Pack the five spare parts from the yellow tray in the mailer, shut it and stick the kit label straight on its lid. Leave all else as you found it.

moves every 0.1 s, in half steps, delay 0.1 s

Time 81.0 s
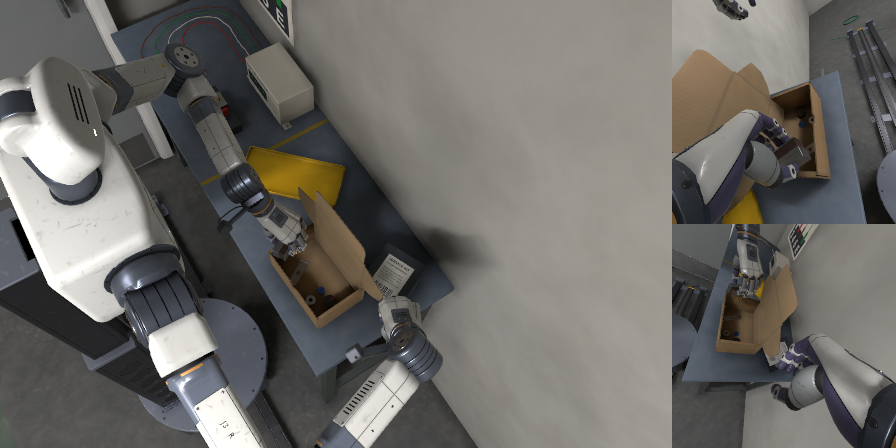C565 R531789328500600500491500600024t515527624i521566625m505566625r488567622l473569609e480741246 L476821384500600500414500551033t516478624i521432625m504428626r487433622l472434609e416762469

L571496447500510500500
L553508470
L528516485
L508514497498500499500
hold
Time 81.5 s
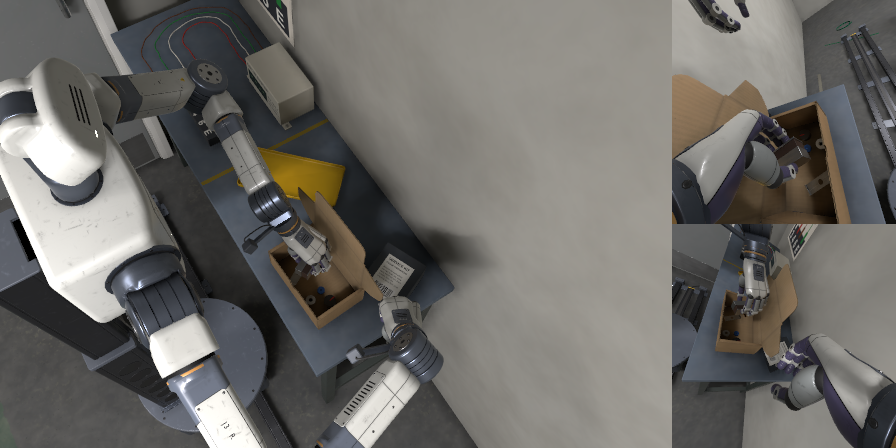C565 R531789328500600500491500600024t515527624i521566625m505566625r488567622l473569609e480741246 L487823376500600500416500555033t515478624i521432625m504428626r487433622l472434609e426763461

hold
hold
hold
L500510500
L499526502
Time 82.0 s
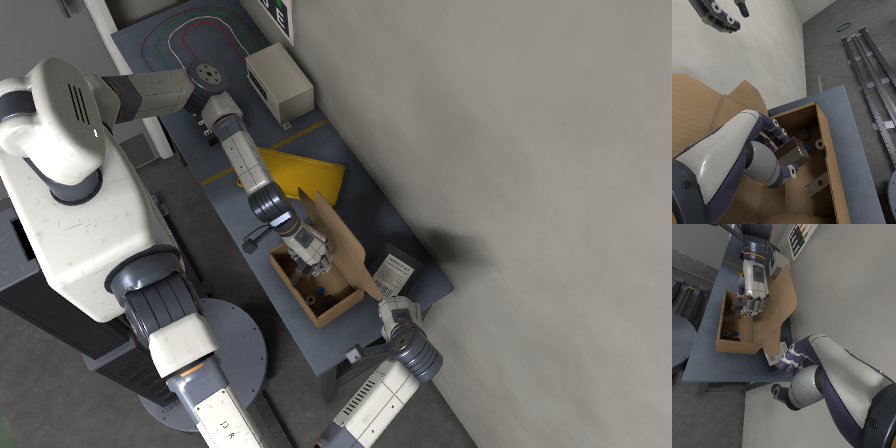C565 R531789328500600500491500600024t515527624i521566625m505566625r488567622l473569609e480741246 L487824376500600500416500555033t515478624i521432625m504428626r487433622l472434609e426763461

L499548502
L500566500
L498576499
L500574500e491526479
L500558500t500480495r501504499
